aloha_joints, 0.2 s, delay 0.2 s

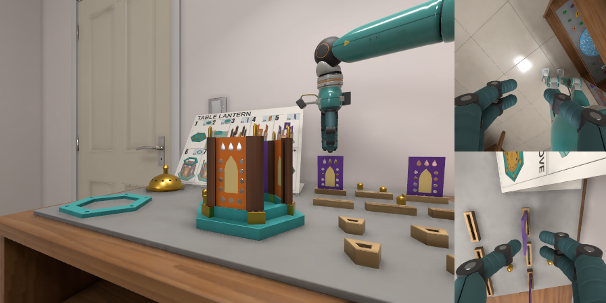R joints 123 90 -91 73 -80 93 -122, 548 -506 140, 8 -10 -99, 64 -76 12, 24, tips 0 -21 145, 12 20 146, -12 20 146. L joints 155 106 -92 122 -54 110 -37, 327 323 235, 0 0 -100, 0 -100 0, 35, tips 0 27 145, 12 -25 146, -12 -25 146. Torso joints 403. Base. Head -25 0. Camera 180 -38 123, 91 -42 0, -42 -91 0
[2.701, 1.843, -1.599, 2.135, -0.938, 1.920, -0.643, 0.28, 0.000, 0.027, 0.145, 0.012, -0.025, 0.146, -0.012, -0.025, 0.146, 2.153, 1.578, -1.591, 1.275, -1.398, 1.632, -2.122, 0.19, 0.000, -0.021, 0.145, 0.012, 0.020, 0.146, -0.012, 0.020, 0.146, 0.403, 0.000, 0.000, 0.000, -0.430, 0.000]

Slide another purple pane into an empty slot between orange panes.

[2.701, 1.843, -1.599, 2.135, -0.938, 1.920, -0.642, 0.28, 0.000, 0.027, 0.145, 0.012, -0.026, 0.146, -0.012, -0.026, 0.146, 2.146, 1.590, -1.591, 1.312, -1.408, 1.612, -2.100, 0.19, 0.000, -0.020, 0.145, 0.012, 0.020, 0.146, -0.012, 0.020, 0.146, 0.403, 0.000, 0.000, 0.000, -0.429, 0.000]
